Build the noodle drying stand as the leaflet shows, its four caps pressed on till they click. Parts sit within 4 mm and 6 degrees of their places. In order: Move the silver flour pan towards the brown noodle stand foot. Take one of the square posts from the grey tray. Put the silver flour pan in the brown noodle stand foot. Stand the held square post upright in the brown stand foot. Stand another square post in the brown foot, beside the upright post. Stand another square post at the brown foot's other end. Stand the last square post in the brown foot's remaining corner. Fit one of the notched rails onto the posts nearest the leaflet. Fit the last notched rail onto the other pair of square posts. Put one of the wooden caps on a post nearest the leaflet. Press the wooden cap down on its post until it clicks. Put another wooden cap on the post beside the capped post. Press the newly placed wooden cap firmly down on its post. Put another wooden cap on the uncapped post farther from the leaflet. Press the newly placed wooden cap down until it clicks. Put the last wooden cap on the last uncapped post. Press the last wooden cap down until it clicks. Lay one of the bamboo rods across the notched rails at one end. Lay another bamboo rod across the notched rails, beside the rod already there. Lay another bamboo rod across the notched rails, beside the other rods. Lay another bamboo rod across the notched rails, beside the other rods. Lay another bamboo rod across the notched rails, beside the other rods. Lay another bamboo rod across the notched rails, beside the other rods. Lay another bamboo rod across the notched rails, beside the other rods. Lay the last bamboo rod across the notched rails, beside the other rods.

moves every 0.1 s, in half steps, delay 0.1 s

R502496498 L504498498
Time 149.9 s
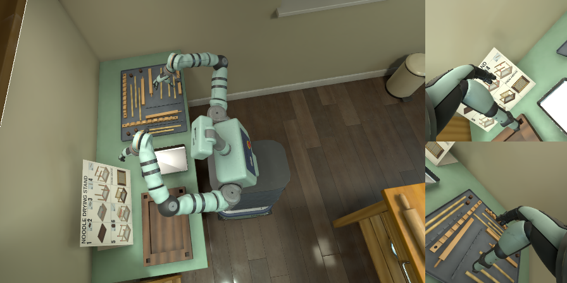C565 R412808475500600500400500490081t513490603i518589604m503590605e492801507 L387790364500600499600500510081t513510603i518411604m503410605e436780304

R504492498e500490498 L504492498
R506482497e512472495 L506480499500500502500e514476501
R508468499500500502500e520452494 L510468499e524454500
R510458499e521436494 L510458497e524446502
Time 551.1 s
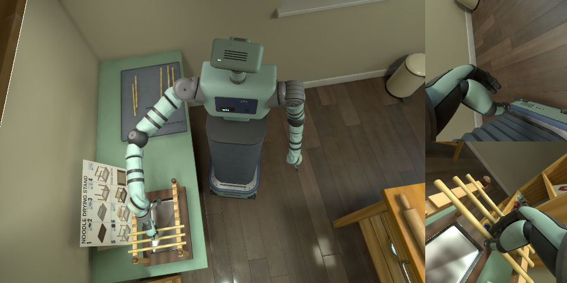C565 R414815283501600500522500403008t514527605i518547605m503546605e398767378 L597936409460591500436472429030t513482604i517439605m503440605e591825427

R500494504t500499500i500502500m500503500
R500492504t500498500i500503500m500503500
R500480504t500495500i500506500m500506500
R497462506500498502500i500508500m500508500
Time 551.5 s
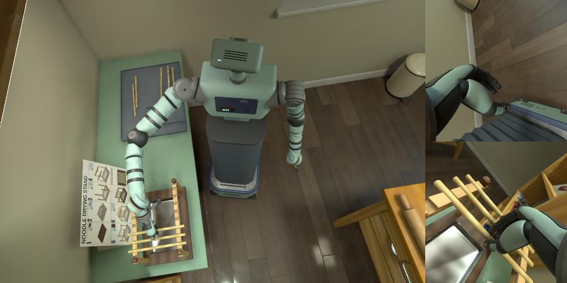C565 R413815283501600500522500403012t514525605i518550605m503549605e397767378 L597936409460591500436472429030t513482604i517439605m503440605e591825427

R486448518505496510500t499497499i500506500
R475440533510492519500
R461442552517484530500
R448450567522478538500
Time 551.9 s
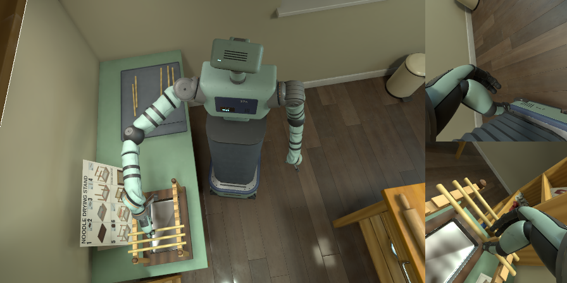C565 R410805287493600504525505403023t513521605i518557606m503557605e394761380 L597936409460591500436472429030t513482604i517439605m503440605e591825427

R442466582526476542500m501500500
R437480593530474543500
R436494599534470543500
R438504603534470541500t500501500
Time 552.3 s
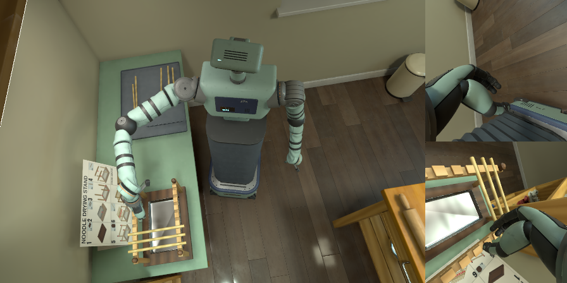C565 R396797305461591517536532413024t513521604i518558606m504557605e387752388 L597936409460591500436472429030t513482604i517439605m503440605e591825427

R440510606536470537500
R443512610538468534500
R445514612537466532500
R447514614537466530500
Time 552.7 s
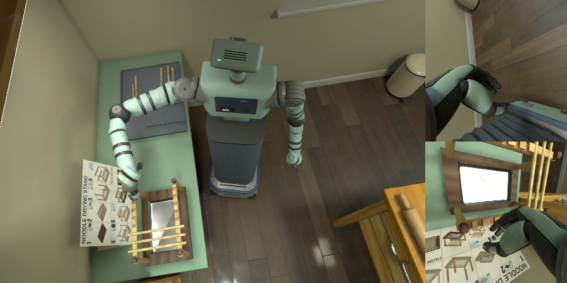C565 R382799328433570525541563435023t513522604i518558606m504557605e381747400 L597936409460591500436472429030t513482604i517439605m503440605e591825427

R449516616539466528500
R451516617541466526500
R455516617543466524500
R458518619542466522500
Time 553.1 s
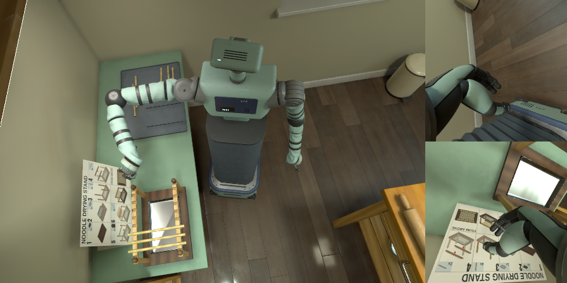C565 R370802353414546520538586467023t513522604i518558606m504557605e377742416 L597936409460591500436472429030t513482604i517439605m503440605e591825427

R458520621542464520500
R460520621546462519500
R464520622548462517500
R468520622548462515500
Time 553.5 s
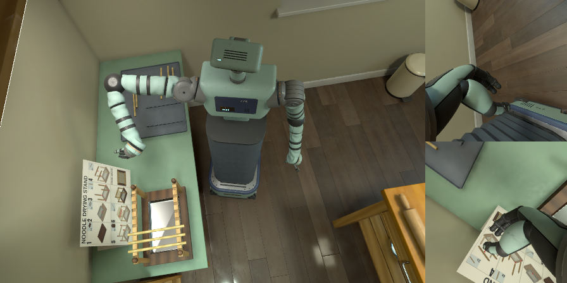C565 R360806379404527505527596506023t513522604i518558606m504557605e377734430 L597936409460591500436472429030t513482604i517439605m503440605e591825427

R470518620548460513500
R474518617547460511500
R480520617549460511500
R483520612549460509500
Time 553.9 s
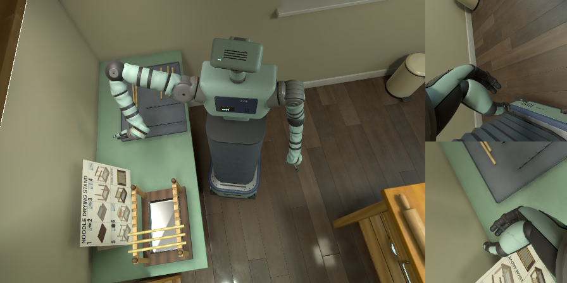C565 R353811405403518483508588546023t513522604i518558606m504557605e381725440 L597936409460591500436472429030t513482604i517439605m503440605e591825427

R485518610549460507500
R491518607551460505500
R494520605551460505500
R498520603549460503500
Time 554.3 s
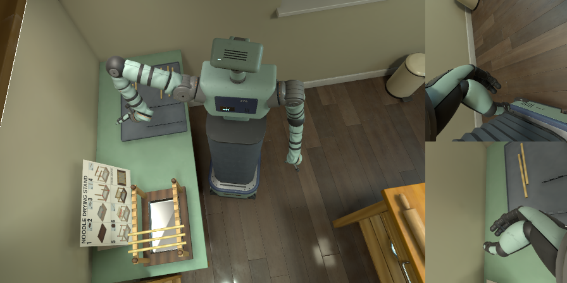C565 R350816429411524461484564575023t513522604i518558606m504557605e382723442 L597936409460591500436472429030t513482604i517439605m503440605e591825427

R504520602548462501500
R508518600550460499500
R512520599550460499500
R516520599550460497500
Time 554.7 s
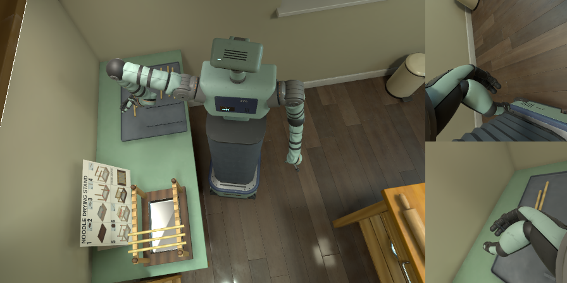C565 R351822451426541447458533584023t513522604i518558606m504557605e380729443 L597936409460591500436472429030t513482604i517439605m503440605e591825427

R520520597548460495500
R526522596548460495500e490562517
R532524597550460493500e494568525
R534526595549460491500e499568530
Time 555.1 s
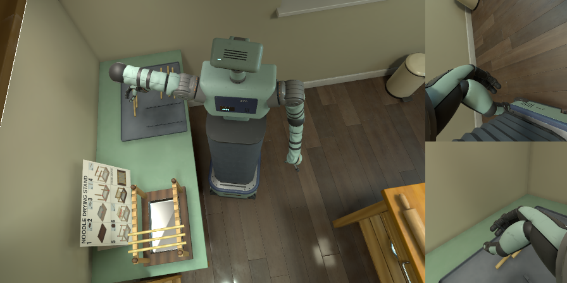C565 R356828474445564445432505573023t513522604i518558606m504557605e377741447 L597936409460591500436472429030t513482604i517439605m503440605e591825427

R540526597547460491500
R544528596547460489500
R548530596545460487500
R552534593543460486500e523560552
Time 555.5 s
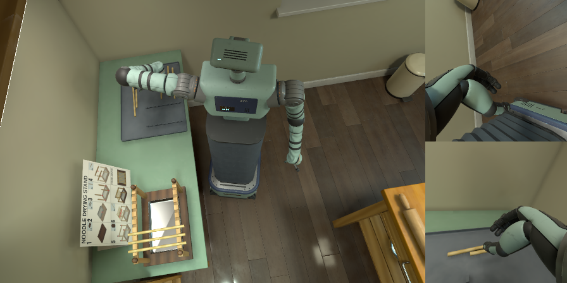C565 R365835496467585459412488546023t513522604i518558606m504557605e378756455 L597936409460591500436472429030t513482604i517439605m503440605e591825427

R553542589543462486500e529560553
R555550585539464484500e535560551
R552556577535468484500e539558548
R549560567533472487500e542560542
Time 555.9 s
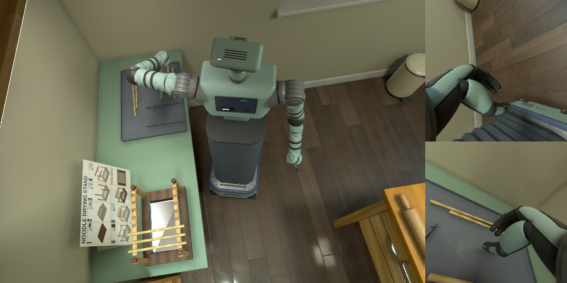C565 R377846518488597480401490513023t513522604i518558606m504557605e385771467 L597936409460591500436472429030t513482604i517439605m503440605e591825427

R542554554527476487500e538544534
R532544541521482490500e533532529
R518538522512492495500
R505528506
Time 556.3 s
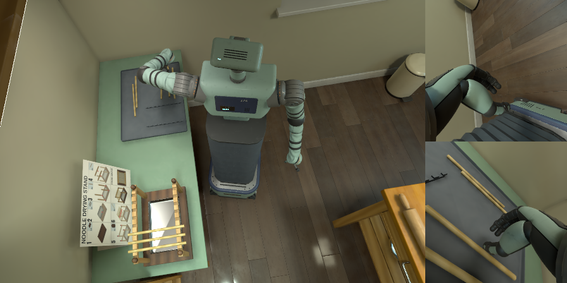C565 R387859531500600498400499492023t513522604i518558606m504557605e394781476 L597936409460591500436472429030t513482604i517439605m503440605e591825427

R500514496
R500502496
hold
hold
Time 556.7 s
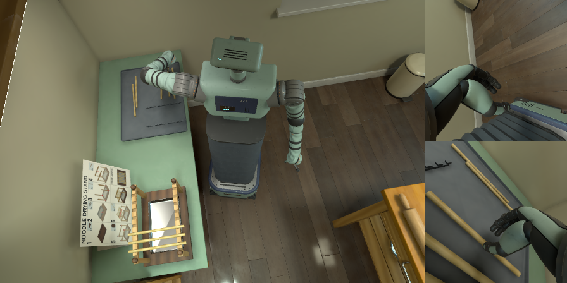C565 R387863532500600500400500492023t513522604i518558606m504557605e396784476 L597936409460591500436472429030t513482604i517439605m503440605e591825427

hold
hold
R500496496
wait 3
R502506496
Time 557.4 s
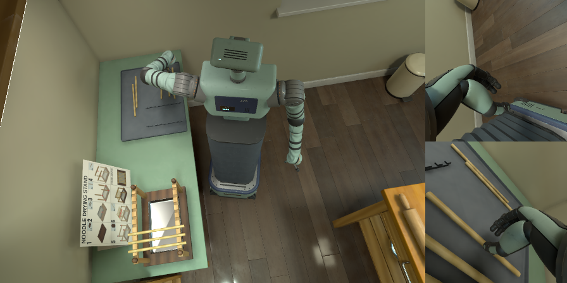C565 R387863532500600500400500492023t513522604i518558606m504557605e396784476 L597936409460591500436472429030t513482604i517439605m503440605e591825427

R502516496502498500500
R500524496
R500528496
R502526496
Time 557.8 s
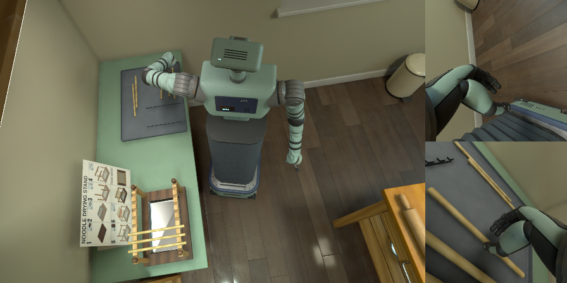C565 R387867532500600500400500491023t513522604i518558606m504557605e397786476 L597936409460591500436472429030t513482604i517439605m503440605e591825427

R500518496
R502508496
R502502498i499500500
hold
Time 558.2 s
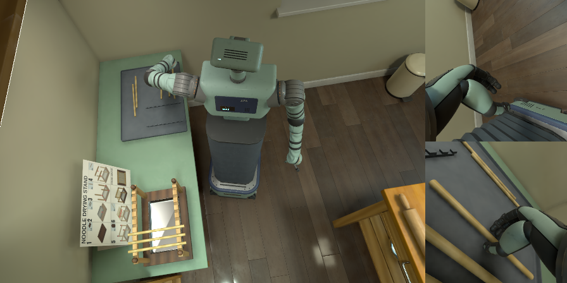C565 R387871531500600500400500491023t513522604i518558605m504557605e399789476 L597936409460591500436472429030t513482604i517439605m503440605e591825427

hold
R502502498t500502500i500497500m500498500
Rt500504500i500495500m500496500
Rm500496500
R502502496t500504500i500494500m500496500
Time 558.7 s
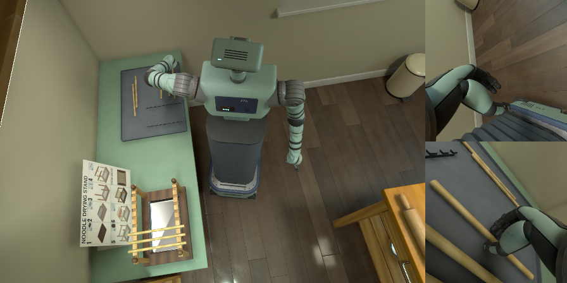C565 R387871531500600500400500491021t513523604i518557606m504556605e399789476 L597936409460591500436472429030t513482604i517439605m503440605e591825427

Rt500504500i500493499m500496500
Ri500492499m500496500
Rt500504500i500492499m500495500
Rt500502500i500492499m500495500
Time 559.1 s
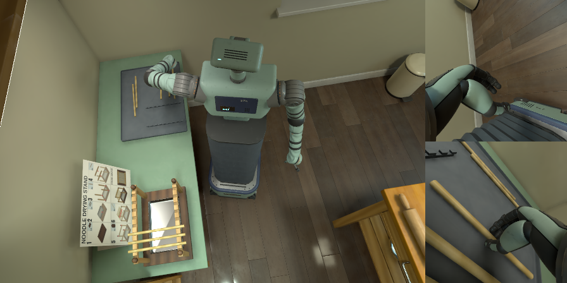C565 R387871531499600500400499491013t513528604i518555606m504551605e399789476 L597936409460591500436472429030t513482604i517439605m503440605e591825427

Rt500499500i500491499m500501500
Ri500490499
Ri500489499
R506504497t500501500i500489498m500499500
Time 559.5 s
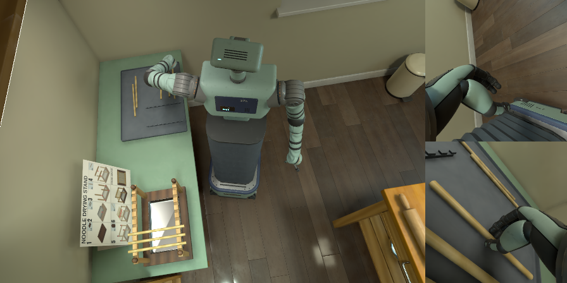C565 R386871531499600500400499491013t513527605i518554607m504550606e399788476 L597936409460591500436472429030t513482604i517439605m503440605e591825427

R506500497t500506498i500490496m500497499
R506494497t501510497i499487495m500495498
R502480498t501513496i499490496m500495498
R500464498i499492497
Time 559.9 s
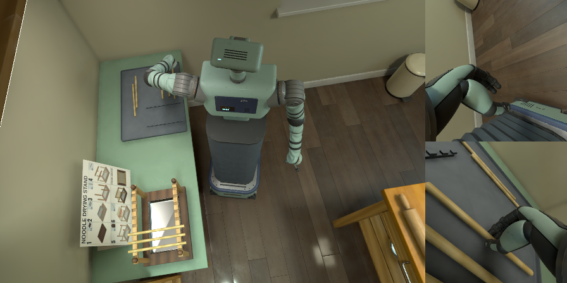C565 R387871531500600500400500491008t512527604i518547606m504549605e399788476 L597936409460591500436472429030t513482604i517439605m503440605e591825427

R502452498m500497499
R502448496
R500466496
R500486498
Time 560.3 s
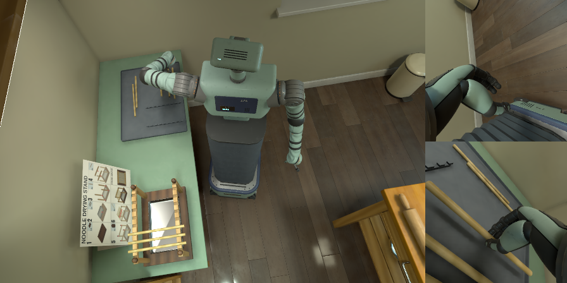C565 R387862531500600501400500491007t512528604i518547606m504549605e394782475 L597936409460591500436472429030t513482604i517439605m503440605e591825427

hold
hold
R490478479492508505500
R476454458483516510500
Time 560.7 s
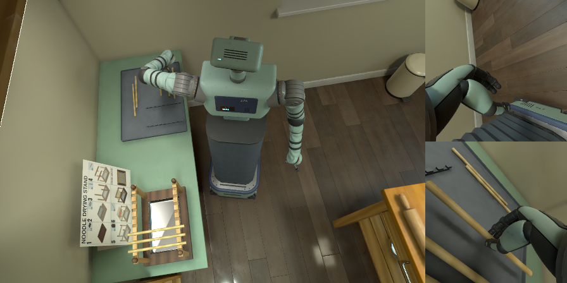C565 R387860531500600500400500491007t512528604i518547606m504549605e394781475 L597936409460591500436472429030t513482604i517439605m503440605e591825427

R466440441477524512500
R459434430471530513500
R454434418465534516500
R451438410461536516500e468436457
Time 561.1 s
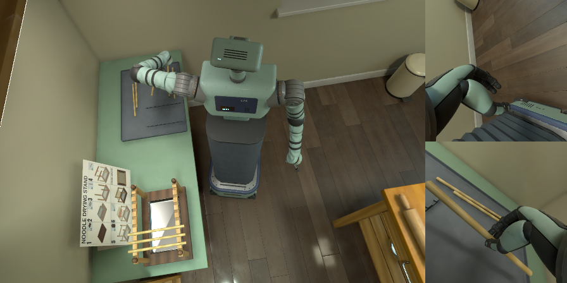C565 R379849519490598485401492510007t512528604i518547606m504549605e386769469 L597936409460591500436472429030t513482604i517439605m503440605e591825427

R450448404457538516500e473442454
R452456400453542517500
R456460400453542515500
R458464400451540513500
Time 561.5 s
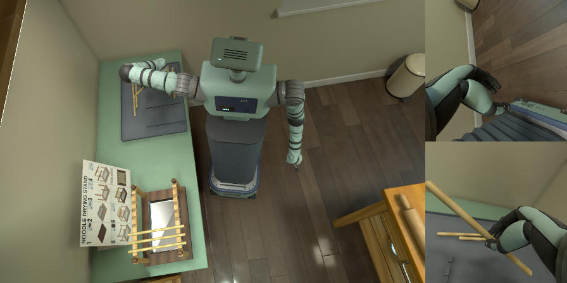C565 R368837498470588462410487542007t512528604i518547606m504549605e380755459 L597936409460591500436472429030t513482604i517439605m503440605e591825427

R462468399451540511500
R466470401451540509500
R470470402451540509500
R474470402450538507500
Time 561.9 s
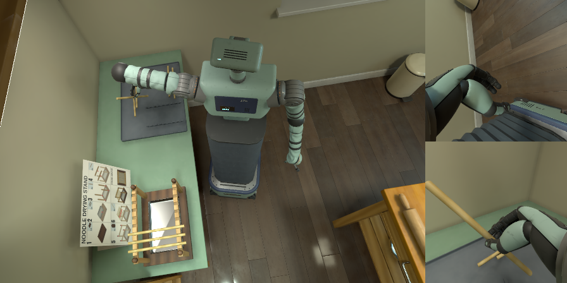C565 R358830476448567447429502571007t512528604i518547606m504549605e378742450 L597936409460591500436472429030t513482604i517439605m503440605e591825427

R476472402450538505500
R480474403450540505500
R486474403450538503500t503512496i500493497m500496498
R490474402450538503500
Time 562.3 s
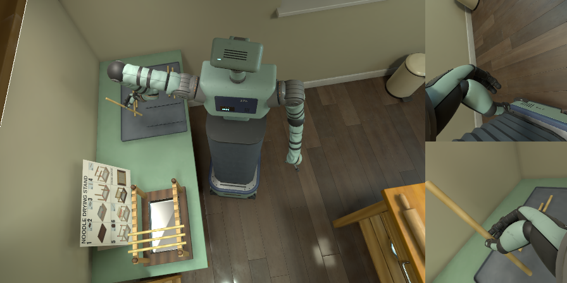C565 R352824454428543445453529584007t512528604i518547606m504549605e379732443 L597936409460591500436472429030t513482604i517439605m503440605e591825427

R492474404450538501500
R496476404452538499500
R500476401449538497500
R502474401449538497500
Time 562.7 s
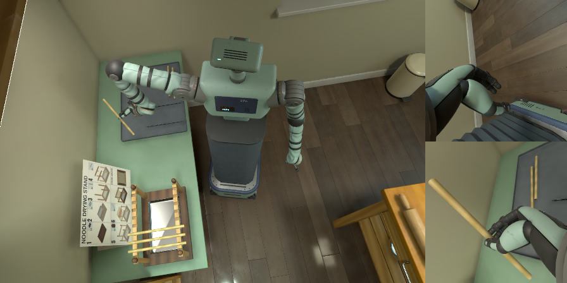C565 R349818433413523457478560577007t514529604i519548606m504548605e381726440 L597936409460591500436472429030t513482604i517439605m503440605e591825427

R508476401451538495500
R512476398451538493500
R516476398451538493500
R520476396451538491500
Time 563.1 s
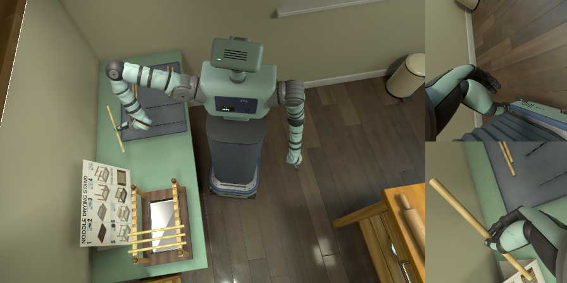C565 R350813412403514478501586551007t514529604i519548606m504548605e381725439 L597936409460591500436472429030t513482604i517439605m503440605e591825427

R521474393451538489500
R525474393453538489500t500512497i499492498
R531476392452538487500
R535476390452538485500
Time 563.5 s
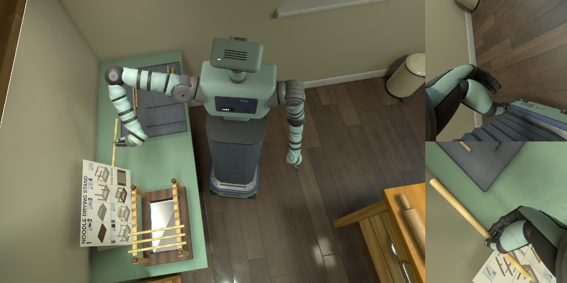C565 R355808389402518503518597513007t514529604i519548606m504548605e378731435 L597936409460591500436472429030t513482604i517439605m503440605e591825427

R539474390452538483500e493542448
R543474389454536481500
R545476389456536478500
R549478391455536476500
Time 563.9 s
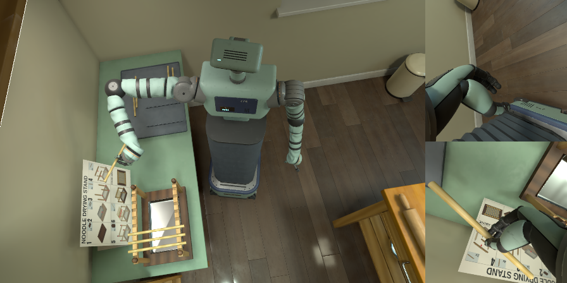C565 R364804365409536522529591471007t513529605i518548606m503549605e376741424 L597936409460591500436472429030t513482604i517439605m503440605e591825427

R554478392457534476500
R556478394459534474500
R558480396459534472500
R560482398459532470500
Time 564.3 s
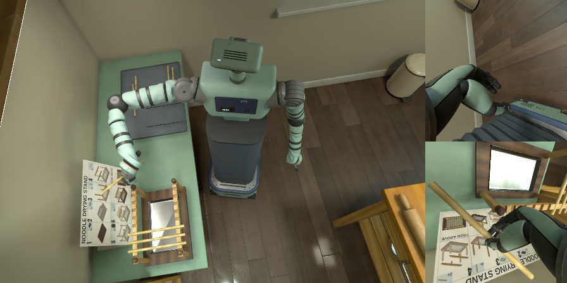C565 R376800340427561530531570436007t513529605i518548606m503549605e378749409 L597936409460592500436472429030t513482604i517439605m503440605e591825427

R562482401461530468500
R565486405462530466500
R567494407464528463500
R570506413464526461500
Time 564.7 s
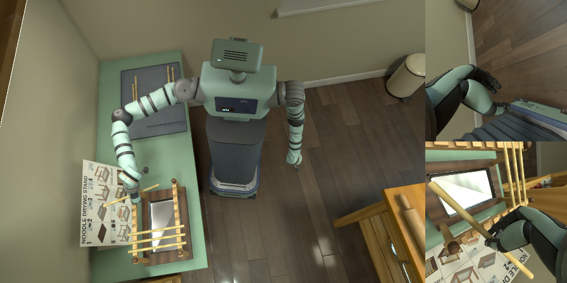C565 R391797317453585525526540412007t513529605i518548606m503549605e383755396 L597936409460591500436472429030t513482604i517439605m503440605e591825427

R568516421466526459500
R565526431470522461500
R557530444475518466500
R544532459479514474500
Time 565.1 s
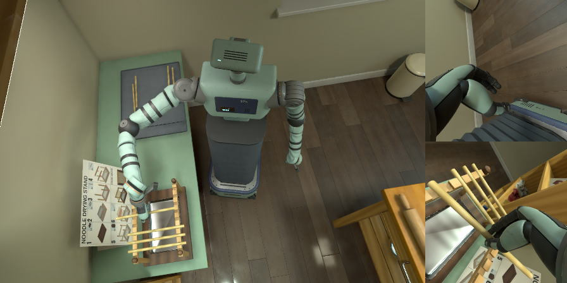C565 R407801298485598509515511402007t513529605i518548606m503549605e389763387 L597937409460591500436472429030t513482604i517439605m503440605e591825427

R524534480486508485500
R506534497t501513495i499492497
R498522504
hold
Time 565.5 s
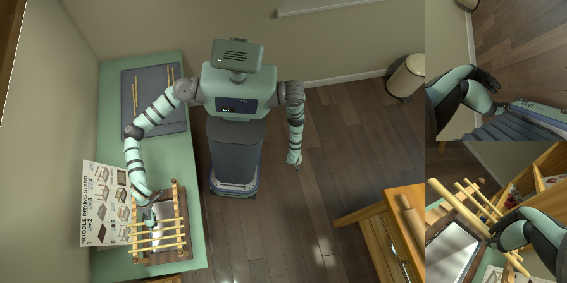C565 R414808292498600500509500400007t513529605i518548606m503549605e392769385 L597937409460591500436472429030t513482604i517439605m503440605e591825427

hold
hold
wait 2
R500496504
R501496506
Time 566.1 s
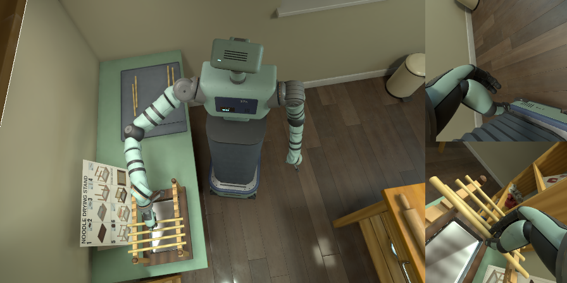C565 R413810292498600500509500400007t513529604i518548606m503549605e392770386 L597937409460591500436472429030t513482604i517439605m503440605e591825427

hold
hold
hold
R500504502499494506500
